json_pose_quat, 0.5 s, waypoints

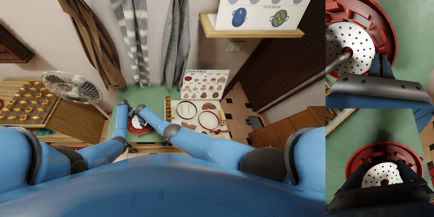R 456 145 77, -1 -2 -100, -94 35 0, 94. L 506 283 72, -1 -2 -100, 34 94 -2, 10. Base. Head 0 61. Camera 97 0 958, 49 0 -87, 0 -100 0
{"right": {"position": [0.456, 0.145, 0.077], "rotation": [0.009, 0.570, -0.821, 0.006], "gripper": 0.094}, "left": {"position": [0.506, 0.283, 0.072], "rotation": [0.002, -0.175, -0.985, 0.011], "gripper": 0.010}, "base": [0.000, 0.000, 0.000], "head": [0.001, 1.060]}

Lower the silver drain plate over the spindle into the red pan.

{"right": {"position": [0.453, 0.139, 0.078], "rotation": [0.010, 0.572, -0.820, 0.004]}, "left": {"position": [0.509, 0.288, 0.073], "rotation": [0.002, -0.175, -0.985, 0.013]}}
